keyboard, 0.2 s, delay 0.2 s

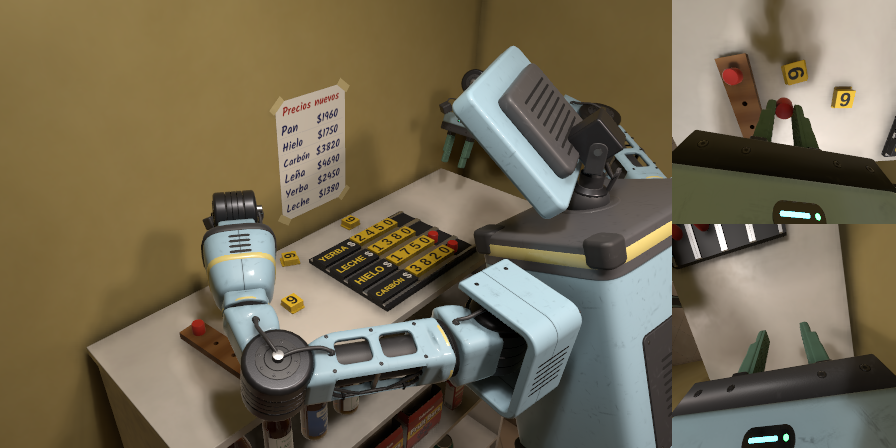R 309 653 1399, -25 94 -24, -69 0 73, 44. L -191 683 857, -7 99 13, 88 0 47, 23. Base. Camera 766, -1 52 85, 100 1 0

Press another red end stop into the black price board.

L> d39 f1 w45 e9 x10
